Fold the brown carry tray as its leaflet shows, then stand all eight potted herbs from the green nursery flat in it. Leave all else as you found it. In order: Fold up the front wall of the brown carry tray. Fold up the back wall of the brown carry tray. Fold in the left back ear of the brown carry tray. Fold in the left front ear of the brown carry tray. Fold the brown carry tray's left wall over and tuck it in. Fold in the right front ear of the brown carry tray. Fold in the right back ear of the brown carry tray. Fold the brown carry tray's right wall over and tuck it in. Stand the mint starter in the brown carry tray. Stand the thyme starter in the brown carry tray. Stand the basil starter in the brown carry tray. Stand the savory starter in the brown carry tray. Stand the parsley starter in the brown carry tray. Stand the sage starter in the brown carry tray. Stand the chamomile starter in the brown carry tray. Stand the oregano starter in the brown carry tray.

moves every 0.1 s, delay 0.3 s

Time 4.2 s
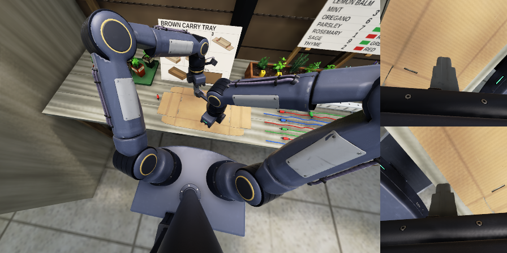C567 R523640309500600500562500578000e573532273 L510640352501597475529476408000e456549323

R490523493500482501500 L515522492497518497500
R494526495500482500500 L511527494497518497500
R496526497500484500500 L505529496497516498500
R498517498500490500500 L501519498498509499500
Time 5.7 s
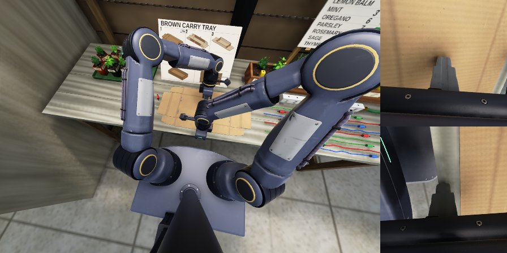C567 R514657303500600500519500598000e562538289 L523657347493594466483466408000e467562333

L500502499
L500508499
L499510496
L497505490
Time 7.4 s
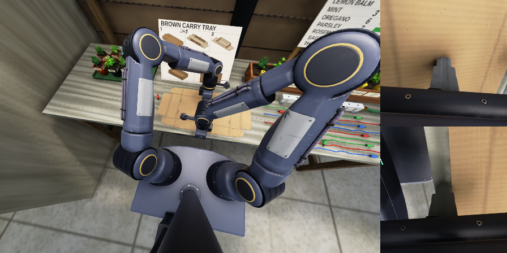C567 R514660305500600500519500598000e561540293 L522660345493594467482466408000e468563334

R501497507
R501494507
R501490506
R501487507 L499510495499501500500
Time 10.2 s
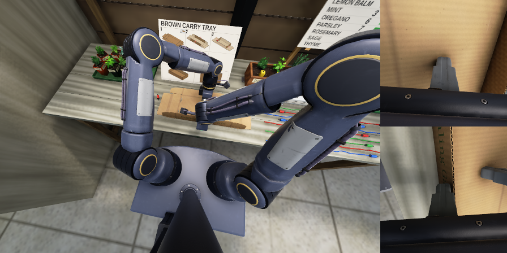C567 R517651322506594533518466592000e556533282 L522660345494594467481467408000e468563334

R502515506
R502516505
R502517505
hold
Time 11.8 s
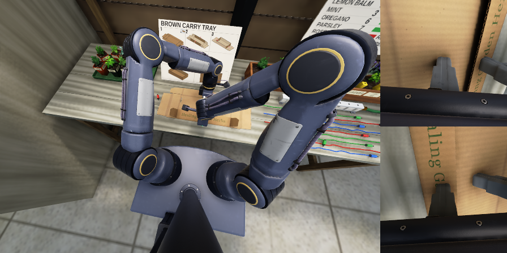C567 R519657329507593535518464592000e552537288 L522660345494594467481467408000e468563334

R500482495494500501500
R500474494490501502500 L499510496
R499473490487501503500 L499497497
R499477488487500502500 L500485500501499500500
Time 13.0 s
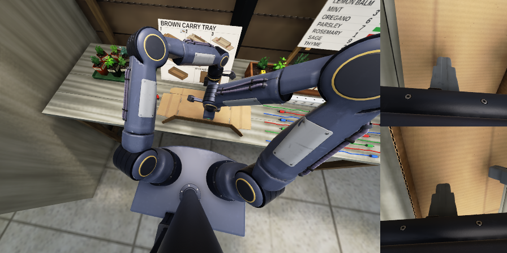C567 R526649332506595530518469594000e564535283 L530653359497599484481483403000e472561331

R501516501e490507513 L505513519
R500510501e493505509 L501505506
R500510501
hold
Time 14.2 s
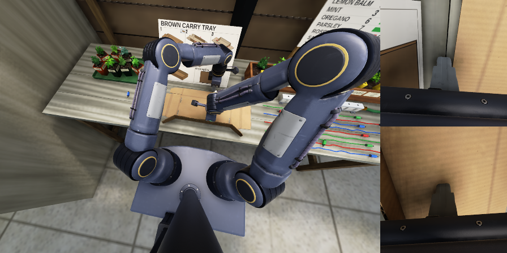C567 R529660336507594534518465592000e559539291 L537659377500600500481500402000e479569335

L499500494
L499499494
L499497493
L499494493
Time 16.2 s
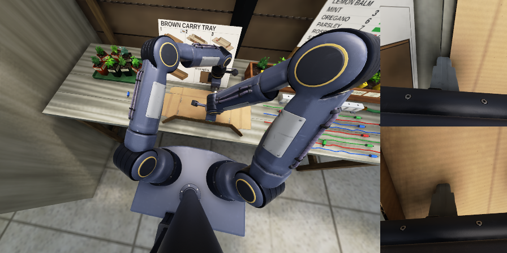C567 R529660336507594534518465592000e558539291 L536658374500600499482499402000e478568334

L497488483482500503500
L497491481483500503500
L496495477488500502500
L495499473
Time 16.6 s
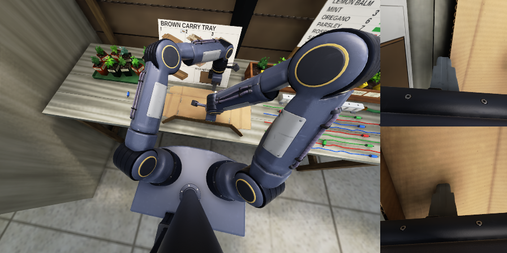C567 R529660336507594534518465592000e558539291 L536654372497598482482482403000e480572336

L495502471
L496504474
L496510476e491495500
L496514479
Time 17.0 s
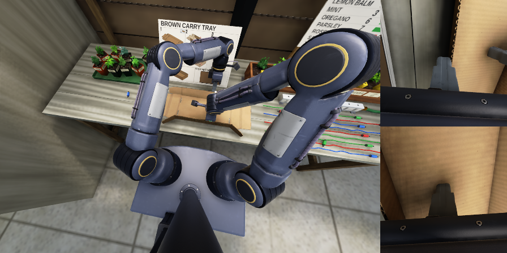C567 R529660336507594534518465592000e558539291 L535651365494595468483468407000e479573336

L497517484
L498517489
L499516492
L499518493499501501500
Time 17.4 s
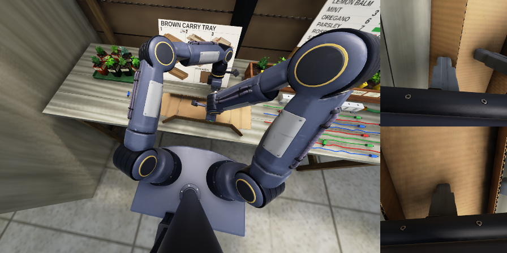C567 R529660337507594535518465592000e558539291 L533654355494594467483467407000e475568336

L499518493
L499518494
L499518495
hold
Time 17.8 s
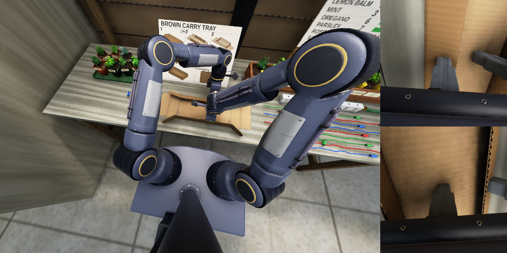C567 R529660337507594535518465592000e559539292 L533655354494594467483467407000e475569336

hold
hold
hold
hold
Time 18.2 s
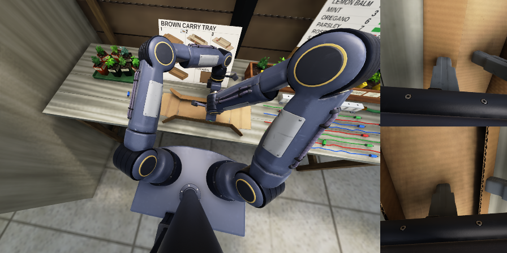C567 R529660337507594535518465592000e558539292 L533656354494594466483466408000e476569337

hold
hold
hold
hold
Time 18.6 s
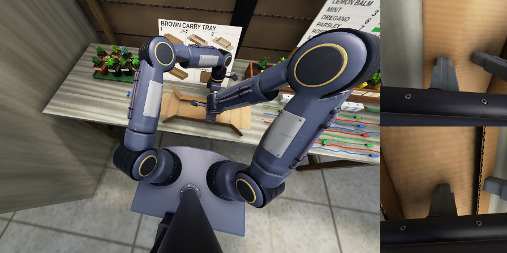C567 R529660337507594535518465592000e559539292 L533656354494594466483466408000e476569337

R500512501 L500503500
R500511501 L501493502501500500500
L501482504505500499500
L501475505510500498500
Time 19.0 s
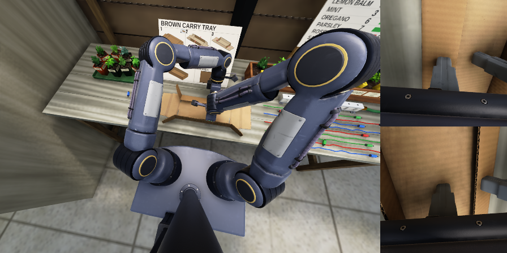C567 R529660337507594535518465592000e559539292 L533657353493594466483466408000e476569337

L502473508514500497500
L499476514514499497500
L482484519510492499500
L463493522505485501500
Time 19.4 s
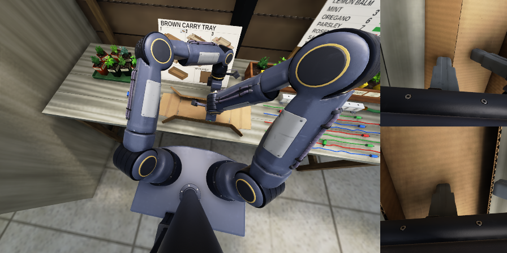C567 R529660336507594534518465592000e559539291 L533650355495596473482472406000e474564333

L453497523502482501500
L453498523502482501500
L453498522502481501500
L452498522501481501500
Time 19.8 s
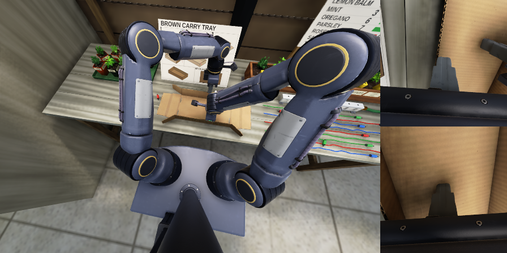C567 R529660337507594534518465592000e559539291 L526644362498599487493487401000e467556329

L453498522501482501500
L455499521502482501500
L459507519502481502500
L465518516501481502500
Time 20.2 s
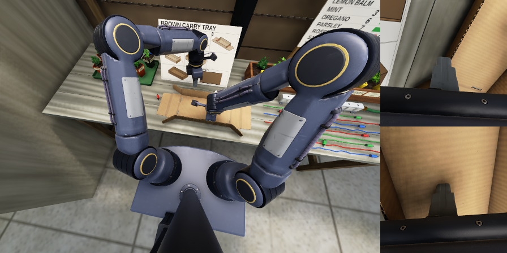C567 R529660337507594534518465592000e559539291 L505643372500599489521489403000e455553327

L481534509501482501500
L492542503502482501500
L489532495502481501500
L480514489502481501500
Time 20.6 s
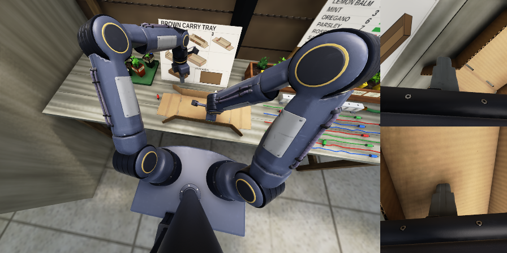C567 R529660337507594534518465592000e559539291 L488646380501600491546492412000e449553327

L477503480502482501500
L480500472502482501500
L489500466501481501500
L500500465501481501500
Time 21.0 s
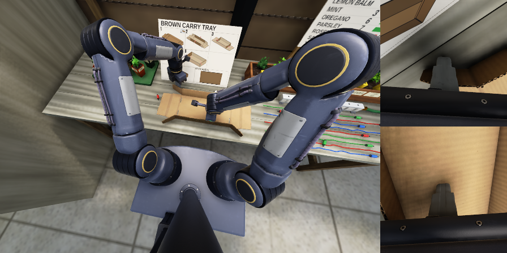C567 R529660336507594534518465592000e559539291 L481658378502600495571495430000e447552326

L512500467501482501500
L521500472501482501500
L529500481501482502500
L533500490501482501500
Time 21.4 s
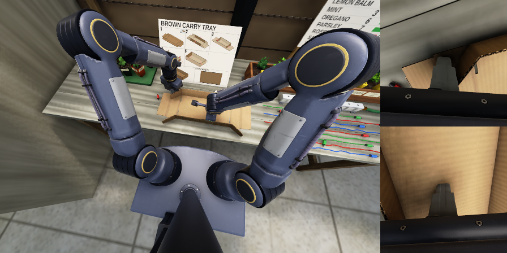C567 R529660337507594534518465592000e559539291 L478658364502600498588497452000e447544318

L532500500501487501500
L529500508501492500500
L522500512500496500500
L515500512
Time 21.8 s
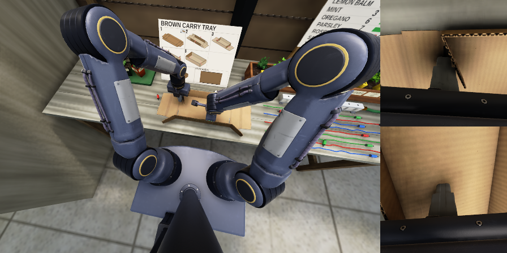C567 R529660337507594534518465592000e559539291 L488658357500600499597499474000e455543316

L509500509
L505500505
hold
L500500501
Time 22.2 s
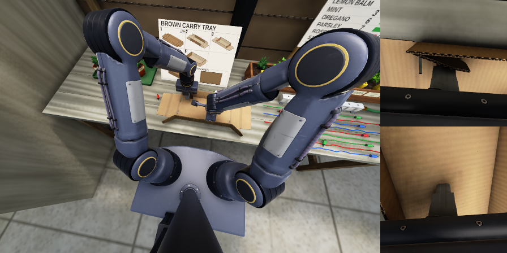C567 R529660336507594534518465592000e559539291 L498658361500600500598500482000e462545319

hold
hold
hold
hold
hold
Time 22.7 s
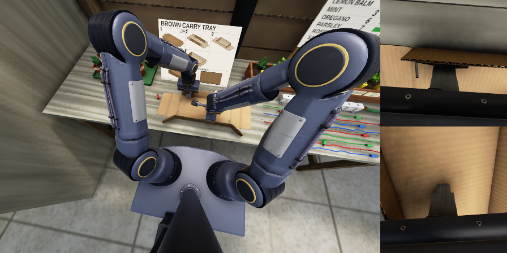C567 R529660337507594534518465592000e559539291 L499658362500600500598500481000e463546320

L500500501
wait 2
L493494494
L486486487
L480479485
L477476489
L477474494
L481476495
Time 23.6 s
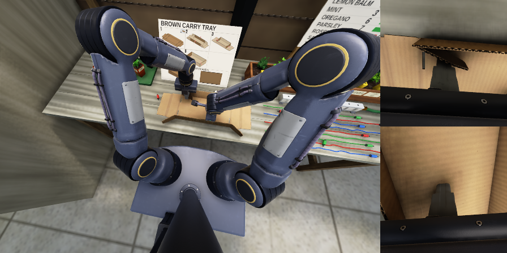C567 R529660337507594534518465592000e559539291 L495655359500600500598500481000e460543317

L485484480
L485492461
L485497452
L486498450
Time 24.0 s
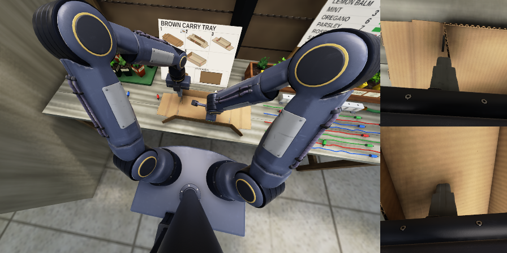C567 R529660337507594534518465592000e559539291 L486644356500600500598500481000e451537308

L486498451
L486499452
L487507457
L490518465
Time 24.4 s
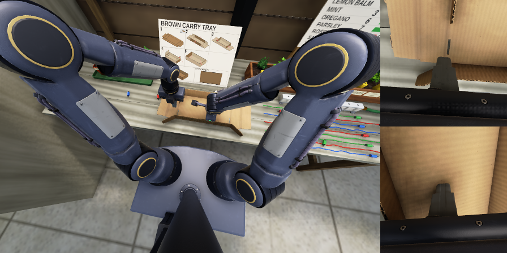C567 R529660337507594534518465592000e559539291 L480643336500600500598500481000e443532295

L495534480
L497542495
L491531508
L485513517
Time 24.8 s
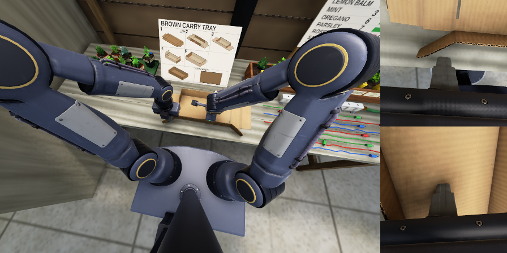C567 R530660337507594535518465592000e559539292 L475648319500600501598500481000e437530285

L485503527
L490501533
L501500535
L512500534
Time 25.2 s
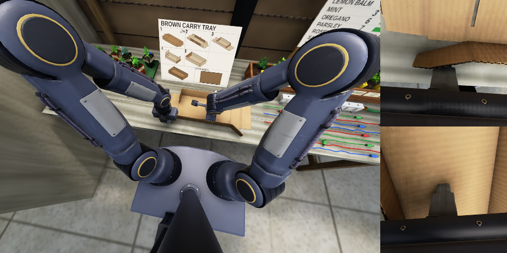C567 R529660337507594534518465592000e559539291 L471659323500600500598500481000e443532296

L523500527
L531500521
L535500509
L535500498e518503508
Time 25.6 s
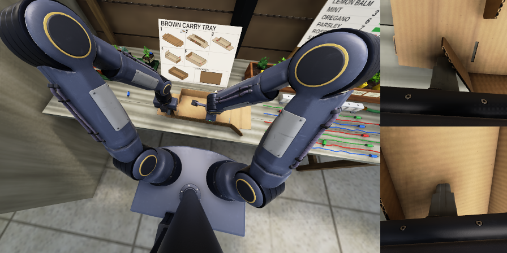C567 R529660337507594534518465592000e559539291 L473659337500600500598500481000e444535303

L530500488
L524500483
L516500481
L509500483
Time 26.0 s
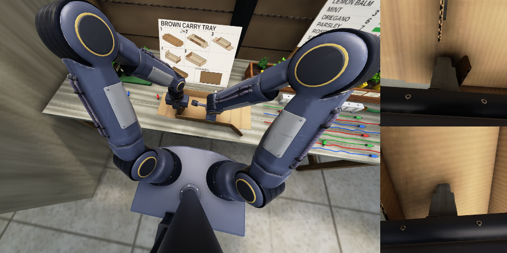C567 R529660337507594534518465592000e559539291 L487659339500600500598500481000e452537308

L505500489
L503500494
L500500497
hold
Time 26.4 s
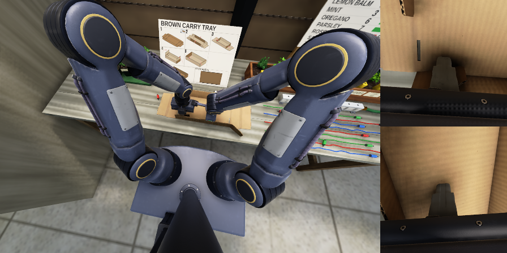C567 R529660337507594534518465592000e559539291 L493659332500600500598500481000e457536306

hold
hold
L496493509
L492485518
L487479521
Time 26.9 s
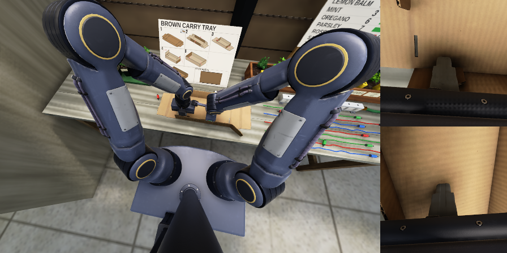C567 R529660337507594534518465592000e559539291 L493659331500600500598500481000e457536306

L483475519
L482474513
L481476509
L472485512
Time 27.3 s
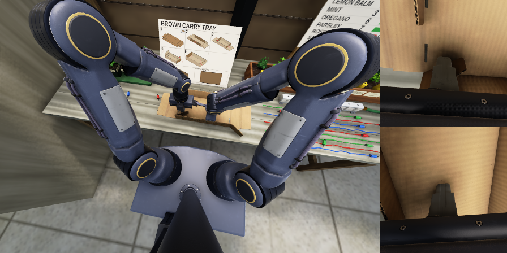C567 R529660337507594534518465592000e559539291 L490653337500600500598500481000e452535304

L460495516
L455500518
L454502518
L455508515
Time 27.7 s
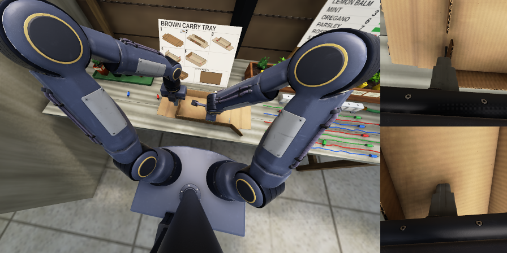C567 R529660337507594534518465592000e559539292 L478644343500600500598500481000e441533298

L458517511
L468530507
L481536504
L491526502
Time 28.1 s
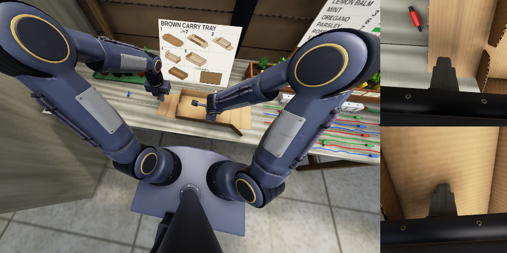C567 R529660337507594534518465592000e559539291 L461645350501600500598499481000e437534297

hold
L500500500
hold
L501501500
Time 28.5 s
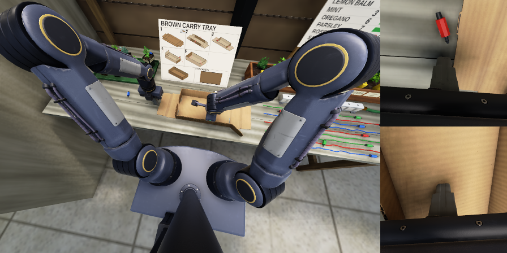C567 R529660336507594534518465592000e559539291 L452658352500600500598500481000e436538305

L502506499
L504511499
L507509499
L509504498
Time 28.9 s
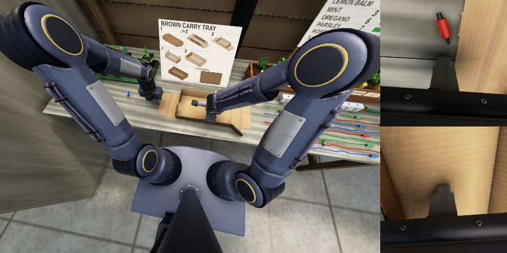C567 R529660337507594534518465592000e559539291 L452658352500600500598500481000e436538306

L510501498
L509500498
L508497498
L508492498
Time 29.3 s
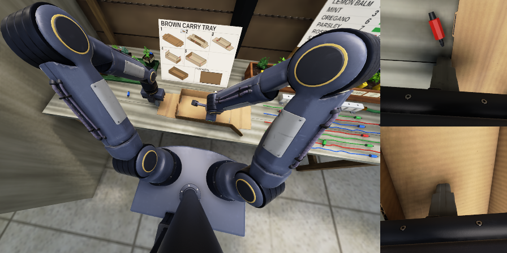C567 R530660337507594534518465592000e559539292 L454661351500600500598500481000e437539308

L508488498
L509486498
L510485498
L512485498
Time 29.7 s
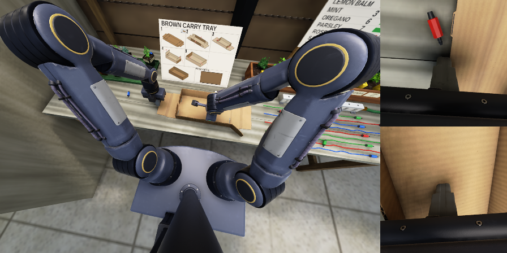C567 R530660336507594534518465592000e559539291 L455659351499600500598501482000e439538307

L514487497
L512490498
L500501500
L487513502
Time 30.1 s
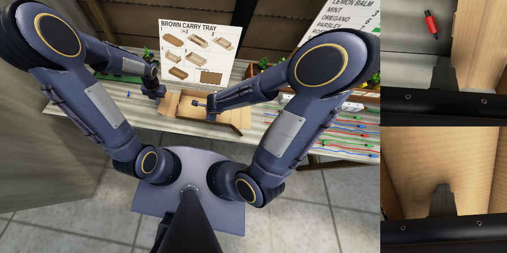C567 R530660337507594534518465592000e559539291 L457652351499600500598501482000e438536303

L485520503
L490521502
L496517501
L500512500
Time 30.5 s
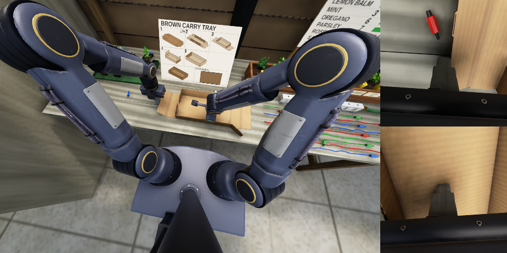C567 R529660337507594534518465592000e559539291 L454656351500600500598500481000e437537304

L506505499
L510499498500500499500
L509494498499500494500
L509489498498500488500
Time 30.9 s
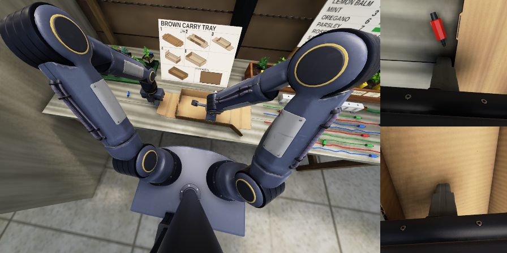C567 R529660337507594534518465592000e559539291 L453661351500600500598500481000e437539308

L511487497497500484500
L515486497496500481500
L519490496496500481500
L522494495497500481500
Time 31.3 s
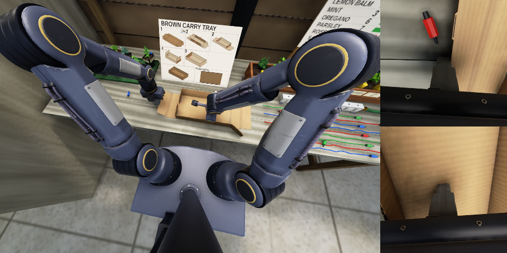C567 R530660337507594534518465592000e559539291 L456658351511599498598489482000e434539306

L524501495497500481500
L520506497497500483500
L511510499499500494500
L507512499501500506500
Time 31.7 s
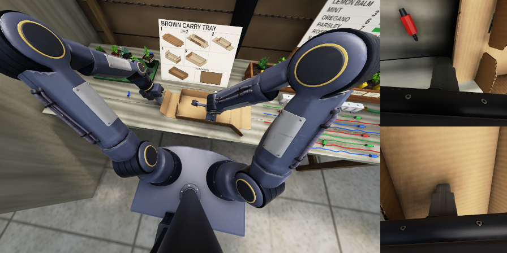C567 R530660337507594534518465592000e559539291 L463654349537593493591463483000e426541304

L505515499502500514500
R500511501 L505518499502500517500
L507517499503501518500
L510518498503501519500
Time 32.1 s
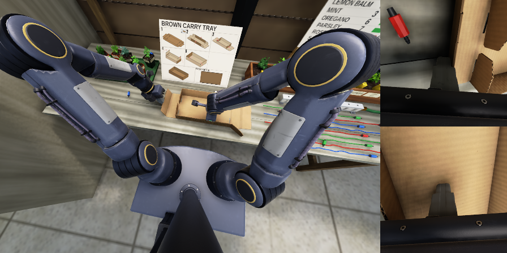C567 R530660337507594535518465592000e559539292 L465656349539592493590461483000e425543307

L512518498502501520500
L510518498502500520500
R501501502500500500500 L500501502500500499510
L498502503498500491505
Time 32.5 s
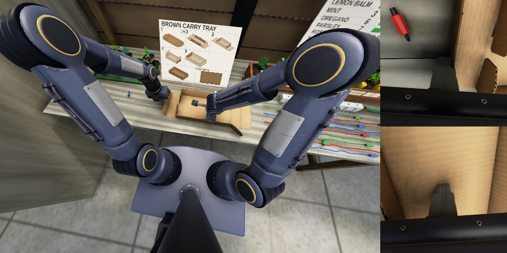C567 R530660338507593535518464592000e559539293 L466656350516599499597484482000e435539307

hold
hold
hold
hold
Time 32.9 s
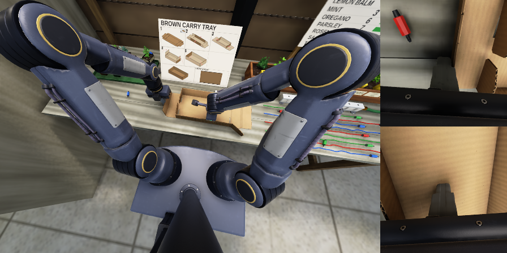C567 R530659337508593535518464592000e559538290 L466655349513599499598487482000e437537304

R499509500 L501502498498501494500
R499514500 L502501497496501487500
R499514500 L504501497496500483500
L507501496496500481500
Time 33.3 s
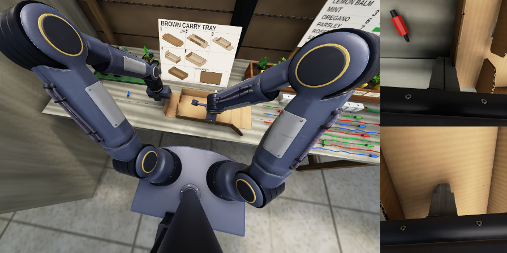C567 R530659337507593535518464592000e559539291 L466655350514599498597486482000e437537304

L510501496496501481500
L510503497497501484500
L505507498499500494500
L500512499501500505500
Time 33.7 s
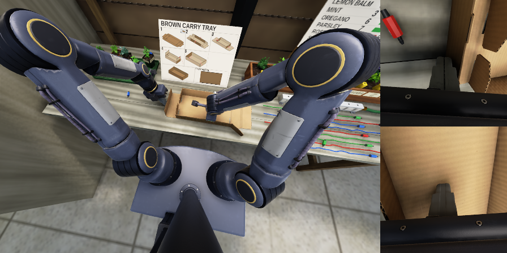C567 R530660337508593536518463591000e558539291 L468655349540591493590459483000e426542306

L497515500502500513500
L497515500502500517500
L499513499503500520500
L504511498503501520500
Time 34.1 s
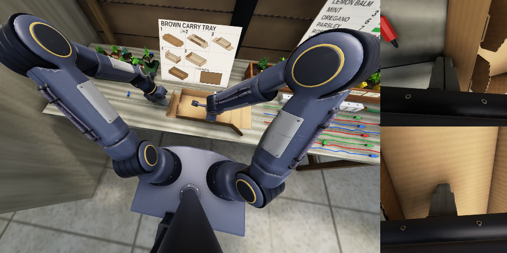C567 R530660337508593536518463591000e558539291 L468658349541591493589458483000e425544308

L507508498503501519500
L508507498502500517500
L508502498502500512500
L508497498
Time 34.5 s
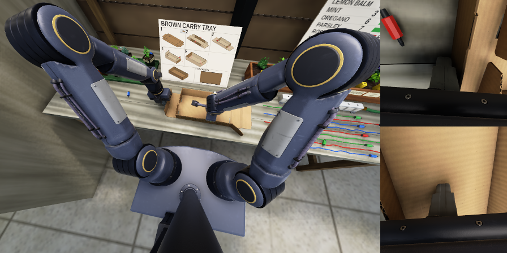C567 R530660337508593537518463591000e557539292 L467660350515599498597485482000e437540309

L508493498500500498500
L509489497499500493500
L511488497498500488500
L513487497497500484500
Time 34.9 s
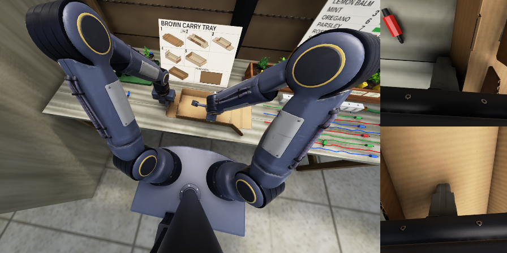C567 R530660337508593536518463591000e558539291 L468659349500600500598500482000e448537308

L516487496496500482500
L518488496497500482500
L515494496498500488500
hold
